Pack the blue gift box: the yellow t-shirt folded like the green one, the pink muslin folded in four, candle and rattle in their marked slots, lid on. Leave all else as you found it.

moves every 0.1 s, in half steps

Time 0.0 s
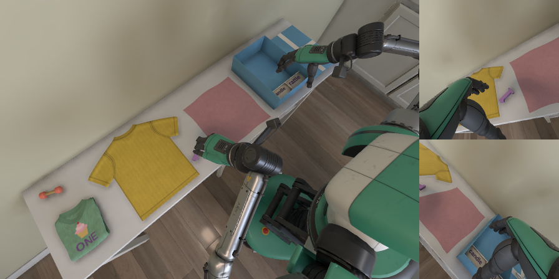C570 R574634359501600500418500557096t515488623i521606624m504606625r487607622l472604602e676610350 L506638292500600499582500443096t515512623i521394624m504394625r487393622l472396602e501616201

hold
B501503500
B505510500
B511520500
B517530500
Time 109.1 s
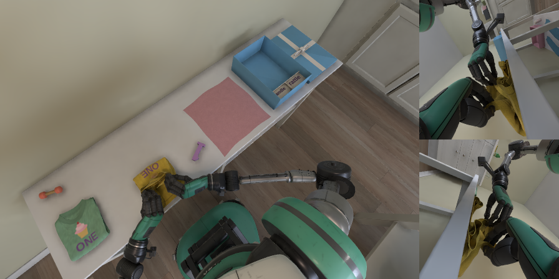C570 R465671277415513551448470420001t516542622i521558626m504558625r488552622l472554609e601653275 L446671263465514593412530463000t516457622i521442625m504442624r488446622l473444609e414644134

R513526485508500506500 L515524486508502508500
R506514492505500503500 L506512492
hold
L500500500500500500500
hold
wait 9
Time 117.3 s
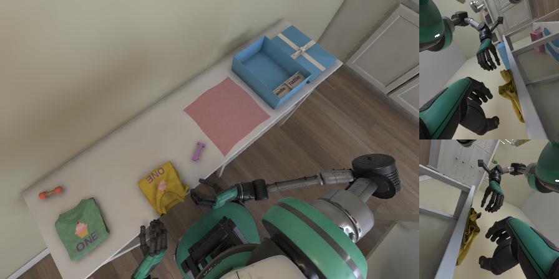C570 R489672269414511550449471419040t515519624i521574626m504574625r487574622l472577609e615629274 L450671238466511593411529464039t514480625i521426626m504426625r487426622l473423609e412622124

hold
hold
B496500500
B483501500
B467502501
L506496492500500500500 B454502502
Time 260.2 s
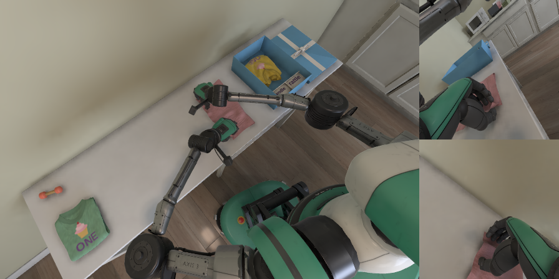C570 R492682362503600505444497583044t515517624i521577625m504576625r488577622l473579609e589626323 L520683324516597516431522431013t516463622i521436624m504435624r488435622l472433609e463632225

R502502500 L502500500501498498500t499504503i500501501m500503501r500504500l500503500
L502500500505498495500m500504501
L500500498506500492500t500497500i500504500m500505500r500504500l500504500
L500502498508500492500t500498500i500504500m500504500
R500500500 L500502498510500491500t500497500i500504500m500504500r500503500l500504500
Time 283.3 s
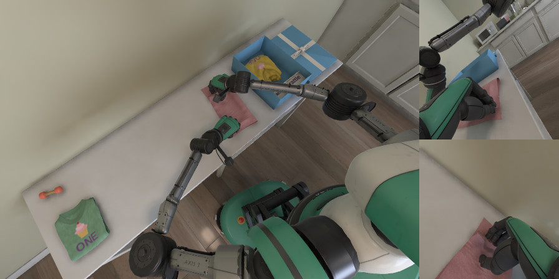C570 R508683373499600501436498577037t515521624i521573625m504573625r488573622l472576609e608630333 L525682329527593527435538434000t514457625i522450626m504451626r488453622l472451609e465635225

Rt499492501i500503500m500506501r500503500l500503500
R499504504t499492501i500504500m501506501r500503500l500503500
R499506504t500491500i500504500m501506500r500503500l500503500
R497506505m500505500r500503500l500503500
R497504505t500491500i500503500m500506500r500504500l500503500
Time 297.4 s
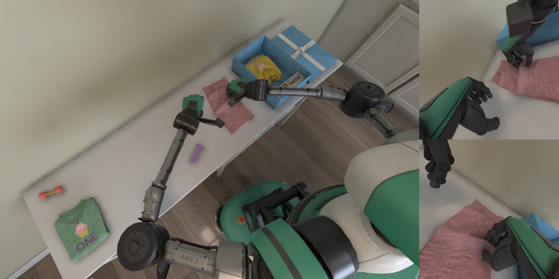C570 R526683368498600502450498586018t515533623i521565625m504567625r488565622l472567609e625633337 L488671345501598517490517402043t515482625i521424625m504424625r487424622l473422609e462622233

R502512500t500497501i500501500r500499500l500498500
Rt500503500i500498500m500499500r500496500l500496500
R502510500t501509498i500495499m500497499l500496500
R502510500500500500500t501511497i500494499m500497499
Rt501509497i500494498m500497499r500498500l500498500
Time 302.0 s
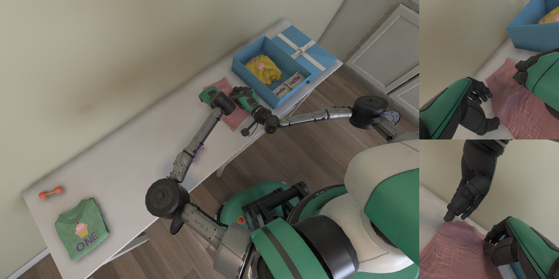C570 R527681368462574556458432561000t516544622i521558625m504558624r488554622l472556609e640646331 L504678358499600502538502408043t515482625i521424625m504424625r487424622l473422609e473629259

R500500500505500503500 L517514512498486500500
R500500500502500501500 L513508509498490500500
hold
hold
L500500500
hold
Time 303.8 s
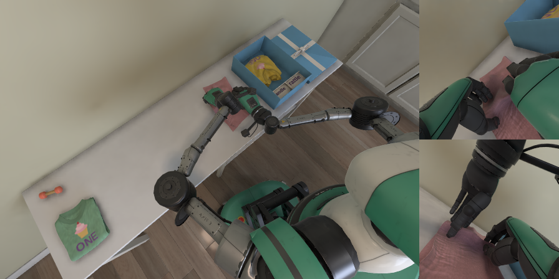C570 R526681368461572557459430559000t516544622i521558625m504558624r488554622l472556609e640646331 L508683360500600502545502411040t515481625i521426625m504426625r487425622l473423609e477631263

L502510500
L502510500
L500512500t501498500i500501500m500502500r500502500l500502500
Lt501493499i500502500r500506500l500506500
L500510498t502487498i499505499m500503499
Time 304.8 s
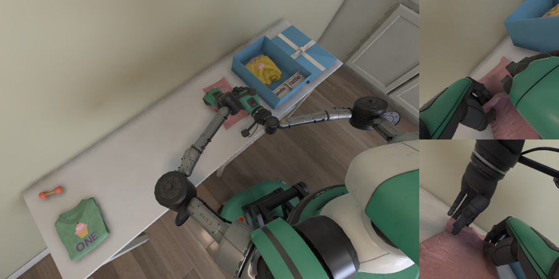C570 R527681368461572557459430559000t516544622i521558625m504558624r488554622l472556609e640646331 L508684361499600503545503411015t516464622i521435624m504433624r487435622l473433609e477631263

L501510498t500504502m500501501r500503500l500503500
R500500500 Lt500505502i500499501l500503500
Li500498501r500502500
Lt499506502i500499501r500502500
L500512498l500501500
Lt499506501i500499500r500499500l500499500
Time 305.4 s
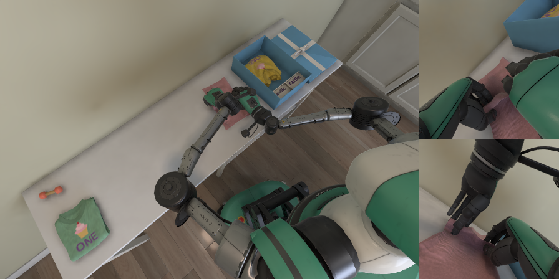C570 R527681368461572557459430559000t516544622i521558625m504558624r488554622l472556609e640646331 L508683361499600503544503410016t516466623i521435625m504434625r487438622l473436609e477631263

Lt500508501i500497500m500498500r500495500l500495500
Lt499509502m500497501r500493500l500493500
L501510498t499509502i500496501r500494500l500494500
Lt499510502m500497501
Li501500501m500499501r500501500l500501500
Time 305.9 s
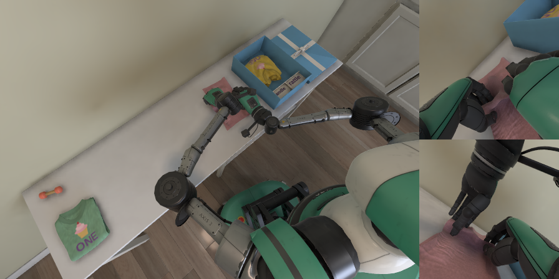C570 R527681368461572557459430559000t516544622i521558625m504558624r488554622l472556609e640646331 L508683361499600503544503410024t515470623i521431626m504432625r487431622l473429609e477631263

Lt500508502
Lt500503502i500503500m500502501r500503500l500502500
Lt500499500i500503499m500501500r500506500l500506500
Lt501492498i499507498m500503499r500506500l500507500
Lt502486496i500509497m500505498r500505500
L500510498t502487497
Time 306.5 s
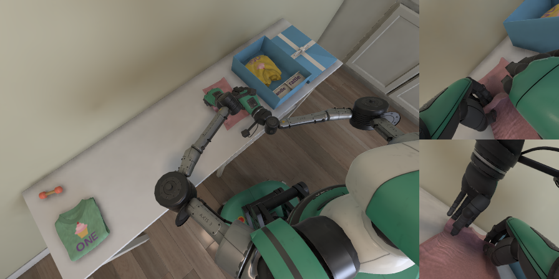C570 R527681368461572557459430559000t516544622i521558625m504558624r488554622l472556609e640646331 L508684360499600502544502410012t516464622i521439624m504436624r487438622l473437609e477631263

Lt501492498i500504499
L500508498t500496499i500503500r500502500l500501500
L500508498500500500500t500497499m500501501l500502500
L500510498t500496499i500504500r500502500l500502500
L500510498500500500500m500502500r500502500l500502500
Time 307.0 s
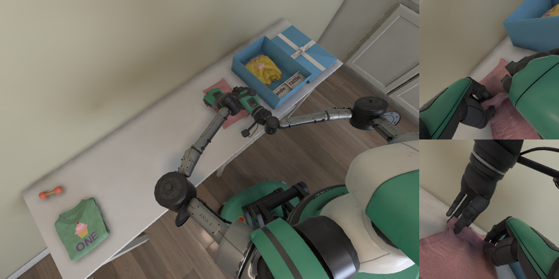C570 R527681368461572558459430559000t516544622i521558625m504558624r488554622l472556609e640646331 L508684361499600503544503410002t516458621i521443624m504439624r487441622l473439609e477631263

L501512498t500496499i499504499l500502500
Lt500495499i499504499m500502500r500502500l500502500
hold
L499512496498500500500t501494498i500505498m500502500l500501500
Lm500503500r500502500l500501500
hold
L500512498498498500500
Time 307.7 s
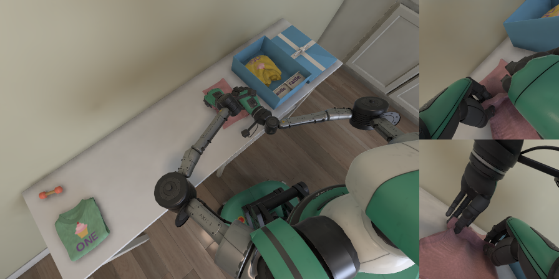C570 R527681368461572558459430559000t516544622i521558625m504558624r488554622l472556609e640646331 L508684361499600504544504410001t516458621i521442624m504441624r487444622l473442609e477631262

hold
hold
hold
R500494500 L500504498498502500500
R500486500 L500494498
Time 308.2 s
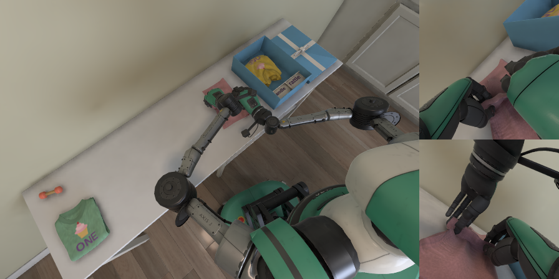C570 R527680368461572557459430559000t516544622i521558625m504558624r488554622l472556609e640646331 L508684361498600504544504410001t516458621i521442624m504441624r487445622l473442609e477631263

R499476502502498501500 L500480498500504500500l500501500
R499470502e506484509 L500468498t500494498
R500466500502496501500e506480509 L501460498502504500500i500506498
R502464500 L502460500500506500500
R502466501500494500500 L500460500502508501500
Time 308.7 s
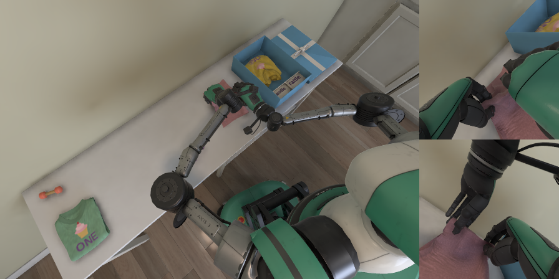C570 R527673368459571558459429557000t516544622i521558625m504558624r488554622l472556609e641642333 L508676360498600504541505409001t516458621i521443624m504442624r487445622l473443609e475629262

R500464502498492500500 L500462498502510501500
R500464502498490499500 L500462498502510501500
R500462502500492498500 L500462498502510501500
R500462502500492498500 L501462498502510500500
R500462502498490500500e513474509 L501462498502512500500
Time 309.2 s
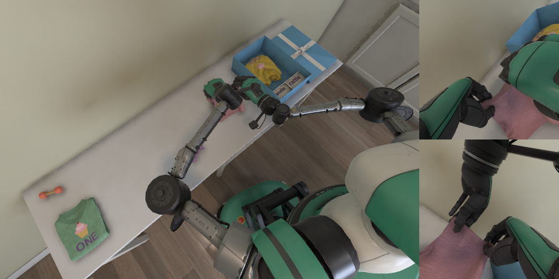C570 R527663368455572553453430555000t517544622i521558625m504558624r488554622l472556609e645638334 L508666360498600507532507406001t516458621i521443624m504441624r487445622l473443609e473625260

R499462502498488499500e515468511 L500462500504512501500
R499462502497488497500 L498462500507512502500
R499460504497488497500 L500460500506514501500
R499460504495486497500 L500462498506514501500e489482488
R499460504495486497500 L498462500506514501500
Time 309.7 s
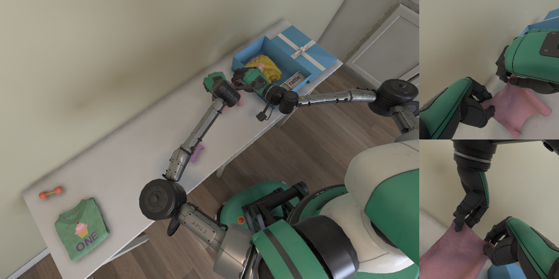C570 R526654369452574546446433551000t517544622i521558625m504558624r488554622l472556609e648630337 L508656360498599512521512403001t516458621i521443624m504442624r487445622l473443609e471622258

R499460504495486497500 L498462500506514501500
R497460503497486497500 L500462500506514501500
R497460505497486497500 L500462500507514502500
R497460505497486495500e508456506 L498462500507512502500
R498460507495488495500e506454507 L498462500508510500500
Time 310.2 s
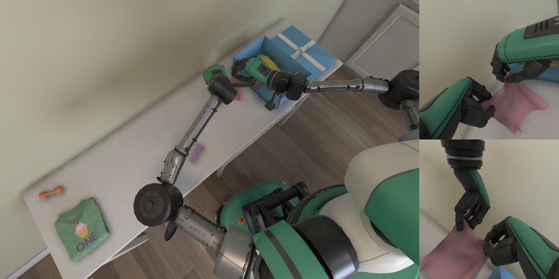C570 R525644370449577538438437546000t517544622i521558625m504558624r488554622l472556609e651622338 L507647361498598518509518402001t516458621i521443624m504442624r487445622l473443609e469619256

R498460507495490495500e501454506 L498462500508506500500
R496464507494490493500 L497464503508504500500
R494460510496490493500 L497462503508502500500
R495462512496492493500 L497464503510502500500
R496460509496492493500 L499462502511502502500
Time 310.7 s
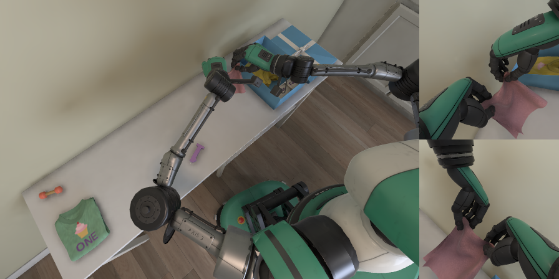C570 R524635372451582531431442543000t517544622i521558625m504558624r488554622l472556609e650610339 L507638362499597526506526404001t516458621i521442624m504442624r487445622l473443609e468617254

R496462509496492493500 L497464503511500502500
R494460510496492493500 L497464503508500500500
R494464510494492493500 L497464503508500500500e497486495
R496468507497494495500 L497470503508502500500
R499478504497496497500 L498480500
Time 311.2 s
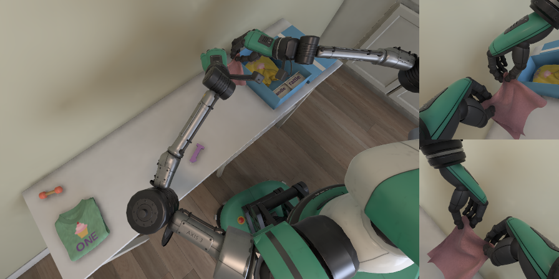C570 R523627374454585525425448540000t517544622i521558625m504558624r488554622l472556609e648600339 L506630363499594533505533406001t516458621i521442624m504442624r487445622l473443609e467615253

R498488500 L500490500502500500500t500493498i499507498
hold
R500500500 Lm500502499r500501500l500501500
Li500508498m500503499
hold
Lt500492497r500501500l500501500
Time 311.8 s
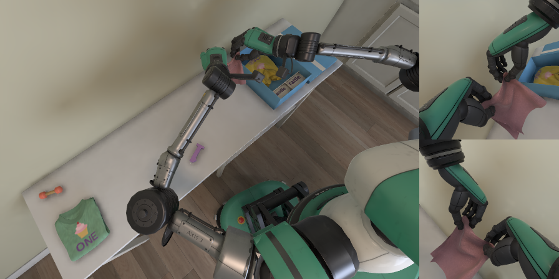C570 R523626374454586524424448540000t517544622i521558625m504558624r488554622l472556609e647599339 L506629363499594533506533406000t516458622i521442625m504443624r487446622l473444609e467614253

Li500508497
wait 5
B500494501
B499484502
B499471504
L511498503500500502500 B498461506
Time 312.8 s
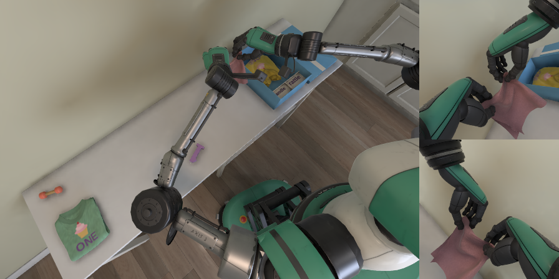C570 R526626375455586524424449540000t517544622i521558625m504558624r488554622l472556609e652599341 L509629364499594533506533406000t516458622i522443625m504442624r487446622l473445609e472614254

B498451507
B498444508
B498439509
B498438510
L500498500 B498438510
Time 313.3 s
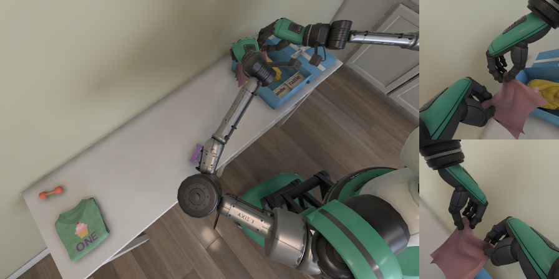C570 R549626385454586523423448537000t517544622i521558625m504558624r488554622l472556609e674599354 L532629373497594533509534406000t516458622i522443625m504442624r487446622l473445609e497615262

B498440509
B498445508
B498453507
B498462505
B499473504
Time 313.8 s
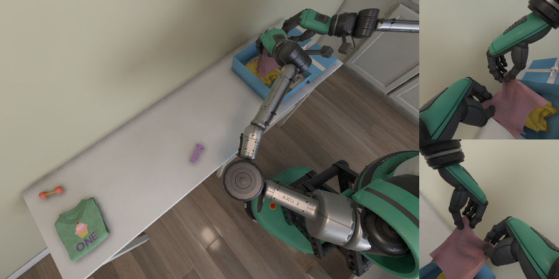C570 R569626394453586521422448535000t517544622i521558625m504558624r488554622l472556609e695599367 L553629382496594533511533406000t516458622i522443625m504442624r487446622l473445609e521614270

B499485502
hold
hold
hold
hold
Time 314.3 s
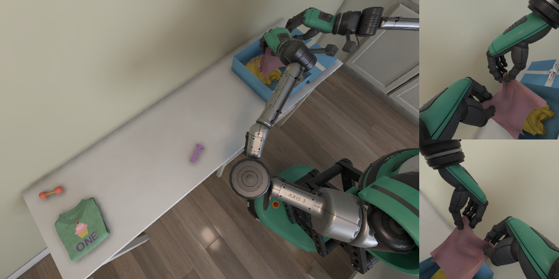C570 R571626395453586521422448535000t517544622i521558625m504558624r488554622l472556609e698599368 L555629383496594533512534407000t516458622i522443625m504442624r487446622l473445609e524614271

hold
hold
hold
hold
R506498492 L507498494
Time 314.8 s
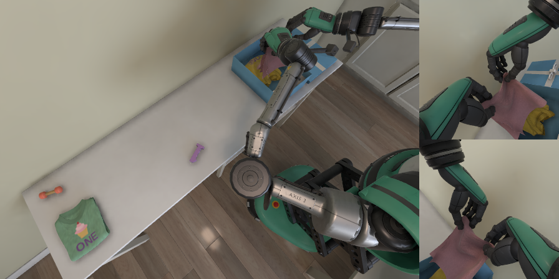C570 R571626395453586521422448535000t517544622i521558625m504558624r488554622l472556609e698599368 L555629383496594533512534407000t516458622i522443625m504442624r487446622l473445609e524614271

R518498488500498498500 L518498488498500500500
R530498480 L530496478496500499500
R538498476497496497500 L537496475494500499500
R539500472497496497500 L540496472494502499500
R537498473499496496500 L540496472494502499500
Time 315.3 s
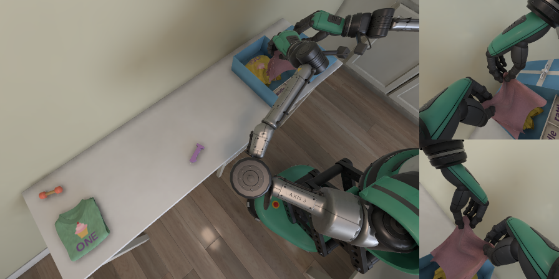C570 R578626390454587519420450534000t517544622i521558625m504558624r488554622l472556609e705599367 L562628378496595530512530405000t516458622i522443625m504442624r487446622l473445609e524614271

R537498473499496496500 L539496472494502499500
R539496472499496494500 L539496474494500499500
R539498472497496495500 L541498474494500499500
R539498472497496497500e536490485 L540498472494500499500
R537500473497496497500e534492486 L539498472494502499500
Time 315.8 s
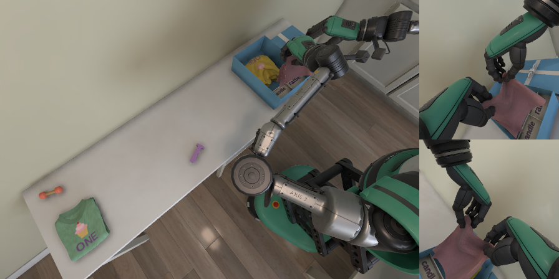C570 R588626383457589517417454532000t517544622i521558625m504558624r488554622l472556609e714598364 L572628371497597525511525404000t516458622i522443625m504442624r487446622l473445609e525613273

R537500473499496496500 L539500472494502499500
R536508471499496494500 L538506470491500498500
R537504473499496494500 L537502473494500499500e504488509
R536506471497496495500 L538504470494500499500
R536506471497496495500 L538506470494500499500
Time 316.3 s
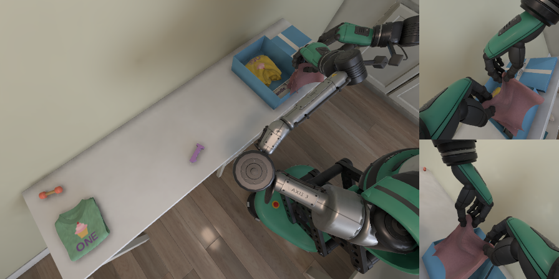C570 R597627376460590514415457530000t517544622i521558625m504558624r488554622l472556609e723598360 L582629364497598520511520403000t516458622i522443625m504442624r487446622l473445609e526611275

R536504471499496494500 L538504470494500499500
R537506473499496494500 L536506471494500499500
R531514474497496495500 L532514472494502499500
R525524475497496495500 L527522475494502499500
R521532476499496494500 L521532478494502499500
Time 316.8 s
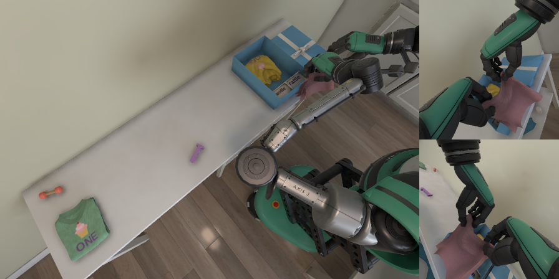C570 R606630369463592511412461528000t517544622i521558625m504558624r488554622l472556609e730600356 L590632357498599515511515402000t516458622i522443625m504442624r487446622l473445609e527611277

R518538479499498494500 L518536479494502499500
R511542485499498496500 L511542485494502499500
R504544493499498496500 L504544493496502499500
R500546498 L500546500e496516493
R497546503499500496500e493506506 L497546505498500499500e496514493
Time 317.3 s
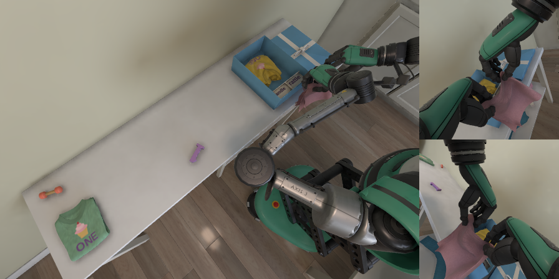C570 R608640366466594510410465526000t517544622i521558625m504558624r488554622l472556609e732604356 L593642354499599511509511401000t516458622i522443625m504442624r487446622l473445609e527615277

R489538515e482500511 L489538513
R479526526 L479526526
R473522531 L473522531
R471520534 L471520534
R472514536 L472516536
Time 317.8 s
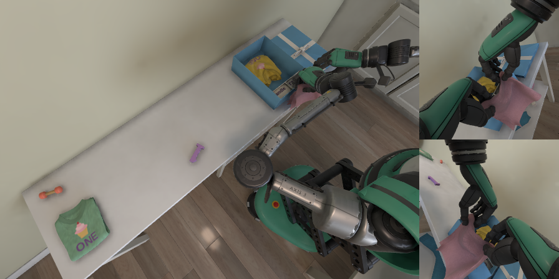C570 R603648372467594510410466527000t517544622i521558625m504558624r488554622l472556609e726604359 L588650360499600510510510401000t516458622i522443625m504442624r487446622l473445609e527618276

R472512536 L472512536498500500500
R472510536 L470510536
R472510536 L470510536498500500500
R472510536 L470510536
R472510536e466496514 L472510536
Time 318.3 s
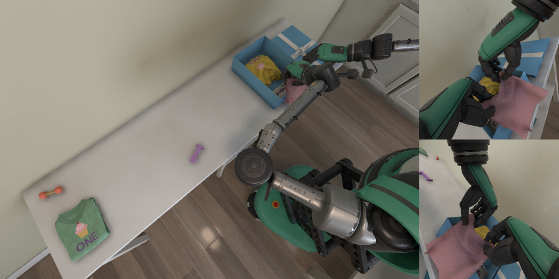C570 R596651380467594509410466527000t517544622i521558625m504558624r488554622l472556609e718605363 L581653368499600508510508401000t516458622i522443625m504442624r487446622l473445609e528619277

R472510536e466494512 L472510536498500500500e502500510
R472510536 L471510534e504498509
R477506530 L476506528e504496507
R484506520 L484506518500500498500
L492504510
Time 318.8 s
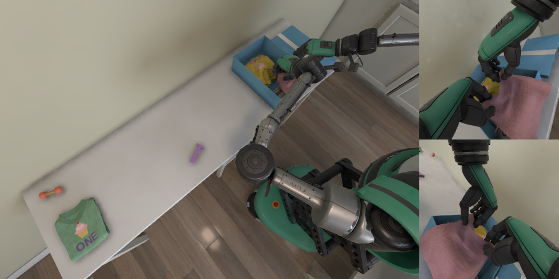C570 R589654389467594509410466527000t517544622i521558625m504558624r488554622l472556609e710604366 L574655376499600507509507401000t516458622i522443625m504442624r487446622l473445609e529620279

L497498503500500500500
hold
hold
L500500500
hold
hold
